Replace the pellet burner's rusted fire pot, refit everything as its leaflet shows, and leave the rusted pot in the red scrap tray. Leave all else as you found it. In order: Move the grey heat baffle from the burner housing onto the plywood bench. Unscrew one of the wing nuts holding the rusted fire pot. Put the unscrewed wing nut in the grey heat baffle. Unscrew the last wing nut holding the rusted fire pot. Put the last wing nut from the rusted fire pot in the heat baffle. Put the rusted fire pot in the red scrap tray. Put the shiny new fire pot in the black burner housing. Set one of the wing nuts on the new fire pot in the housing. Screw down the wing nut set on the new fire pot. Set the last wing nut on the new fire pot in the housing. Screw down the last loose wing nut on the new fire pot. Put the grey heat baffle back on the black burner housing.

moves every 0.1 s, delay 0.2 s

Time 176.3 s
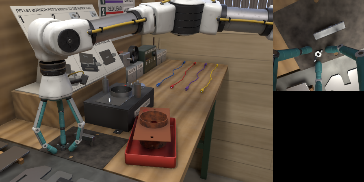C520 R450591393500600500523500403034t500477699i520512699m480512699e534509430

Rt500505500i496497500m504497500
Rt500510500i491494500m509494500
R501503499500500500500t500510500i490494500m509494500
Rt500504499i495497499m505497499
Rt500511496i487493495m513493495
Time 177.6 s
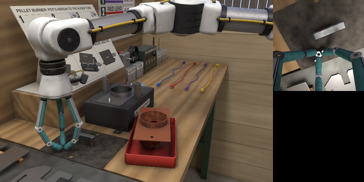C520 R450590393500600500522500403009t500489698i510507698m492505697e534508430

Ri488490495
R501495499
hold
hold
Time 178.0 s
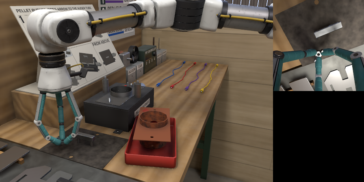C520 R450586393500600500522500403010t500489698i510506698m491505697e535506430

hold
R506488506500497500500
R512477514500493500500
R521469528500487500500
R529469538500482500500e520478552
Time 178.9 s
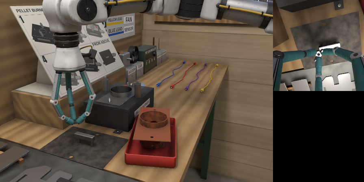C520 R460574406499600500544501410010t500489698i510506698m492505697e543496452

R536471547500476499500t500512496i484488493m514493495e534487547
R534475544500478499500
R527493534500483499500
R517511521500489499500i483488492
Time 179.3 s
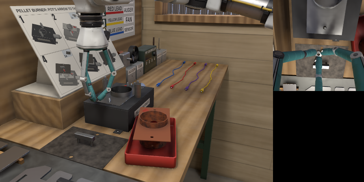C520 R472564423499600500567501426009t500489698i510506698m492506698e555491469

R508517509500494499500
hold
hold
R501499498
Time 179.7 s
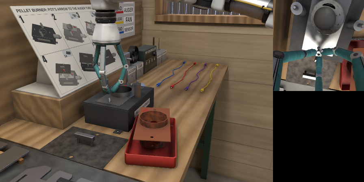C520 R478566431500600499577500436009t500489698i510506698m492506698e559494475

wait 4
R500499498
hold
Rt501512496m512492494
hold
R500499499
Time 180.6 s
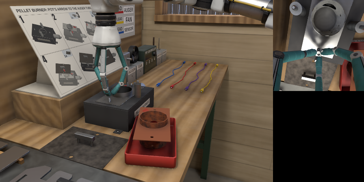C520 R478567431500600500577500436009t500489698i510506698m492506698e559494475

hold
hold
R500501498
R500503498
R501505498
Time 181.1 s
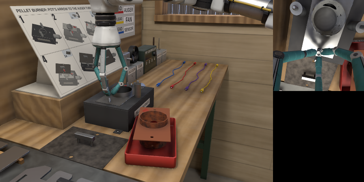C520 R478567431500600500577500436009t500489698i510506698m492505697e559494475

R501506499
R501506499
R501506499
R500506498t501512496m512493495
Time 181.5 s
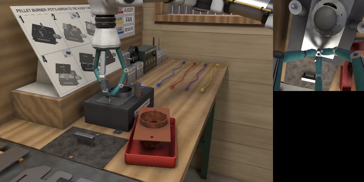C520 R478569431500600500577500436009t500489698i510506698m492505697e559495475

R501506499
R500505499
R501502499
hold
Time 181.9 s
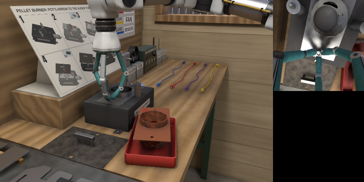C520 R478572431500600500577500436009t500489698i510506698m492505697e559496476

Rt501512496i482487491m511493495
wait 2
Rt501506498i491494496m506497498
Rt500501500i500500501m501500500
Rt500499500i501500500m499500500
Rt500499500i501501500m499501500
Rt500498500i502501500m498501500
Rt500498500i502501500m498501500
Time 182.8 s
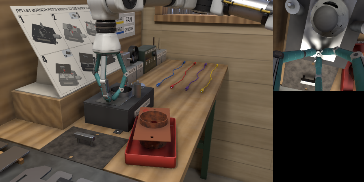C520 R478572431500600500577500436014t500486698i512508698m490507698e559496476

Rt500490500i509504500m491505500
Rt500490501i509505501m490505501
Rm492504501
Rt500497501i503502501m496502501
R500497498t500497500i503501500m496502500e500498499
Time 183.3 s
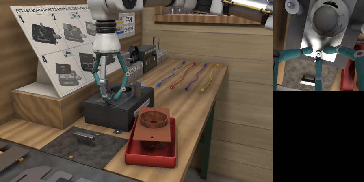C520 R478572431500600500577500436034t500476699i520512699m481511699e559496476

R500492498m497502500e500495498
R503487496i502501500e503492500
R508482493
R517484486
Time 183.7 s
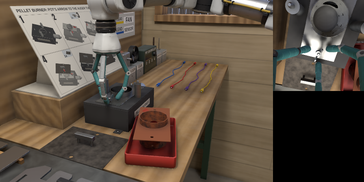C520 R478570431500600500577500436042t500473699i523513699m476514699e559495475

R526489478
R527500476
R519510483
R505513491e499505501
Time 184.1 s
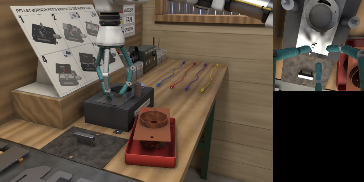C520 R485566425500600500577500436042t500473699i524514699m476514699e561492477

R495509494
R489503494
R487500496
R486499501
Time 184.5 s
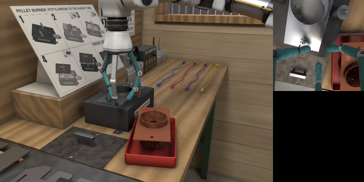C520 R486570423500600500577500436042t500473699i524514699m476514699e560493476

R487499505
R490499509
R493499513t500496501
R498499515t500495501
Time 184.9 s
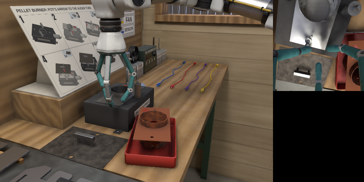C520 R482570423501600499577499436040t500476698i524514699m476514699e558494474

R503499515t500494501
R508499513t500494501
R513499510t500495501e511498511
R516499506e511496510
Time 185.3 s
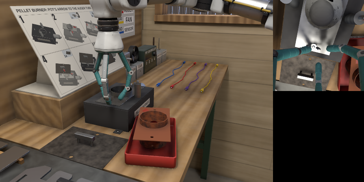C520 R481570428500600499577499436042t500474699i524514699m476514699e560495476

R517499501
R516499494t500502500
R513499490t500504500
R509499486t500506499
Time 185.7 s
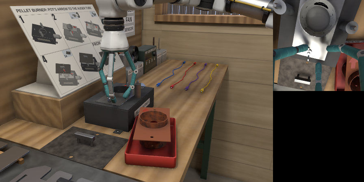C520 R485570430500600500577500436046t500467700i524514699m476514699e563493480

R505499483t500507499
R500499482t500508498
R495499483t500509498
R490499486t500507499
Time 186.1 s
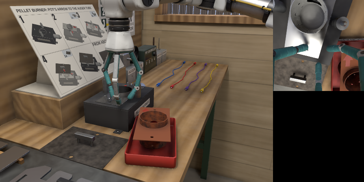C520 R488570426500600500577500436045t500468700i524514699m476514699e563493479

R487499490
R485499493
R485499500t500499500
R487499506t500496501
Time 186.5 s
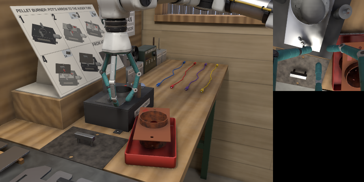C520 R485570422500600500576499436039t500478699i524514699m476514699e559494475

R490499511t500494501
R494499514t500493501e502499502
R499499515t500492501e505498505
R504499515t500492501e508500509
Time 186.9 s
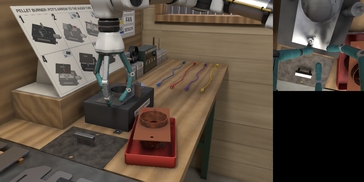C520 R480570425500600499577499436039t500478699i524514699m476514699e558495474

R509500512t500493501e510503512
R513500509e510500511
R516499505t500497501e511499511
R517499499
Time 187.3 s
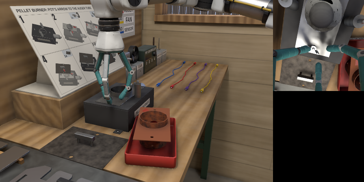C520 R482570429500600499577500436045t500469700i524514699m476514699e561494477

R516499494t500503500
R513500489t500505499
R509499486t500507499
R504499483t500508499
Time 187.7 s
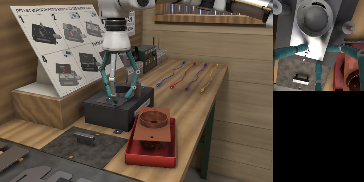C520 R487570429500600500577500436047t500466701i524514699m476514699e564494480

R499499482t500509499
R496499484
Rt500505499
hold
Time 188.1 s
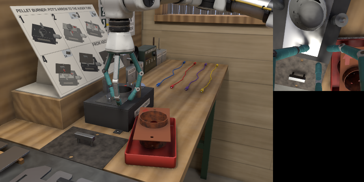C520 R488570424500600500577500436042t500474700i524514699m476514699e562493478

hold
hold
R495499495t500499500
R490499494t500498500
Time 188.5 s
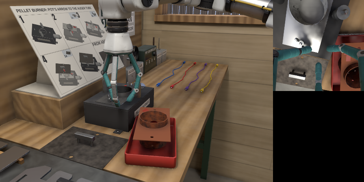C520 R487570423500600500576500436040t500476699i524514699m476514699e561493477

R486499495
R485499499t500497500
R486499504
R488499509t500495501
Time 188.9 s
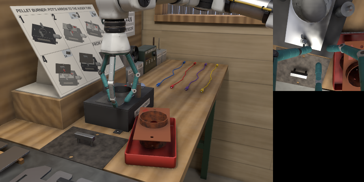C520 R483570422500600500577499436040t500476699i524514699m476514699e558494475

R492499512t500494501
R497499514e505498505
R503499515t500494501e508497508
R508499514t500495501e509499510
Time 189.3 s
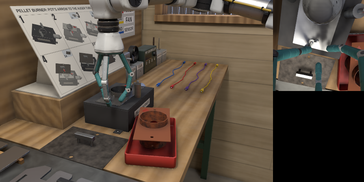C520 R480571425500600499577499436041t500474699i524514699m476514699e558495474

R512499510
R515499507
R516499501
R516499496t500502500
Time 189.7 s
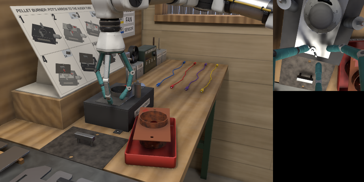C520 R482571429500600500577500436045t500468700i524514699m476514699e562494478

R514499490t500504500
R511499487t500506499
R506499484t500507499
R501499482t500509498
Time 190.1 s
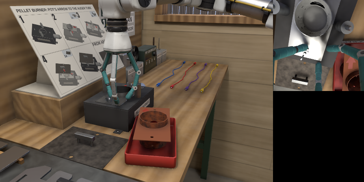C520 R487571429500600500577500436047t500466701i524514699m476514699e564494480

R496499482t500509499
R491499484t500507499
R487499489
R485499494e490500489
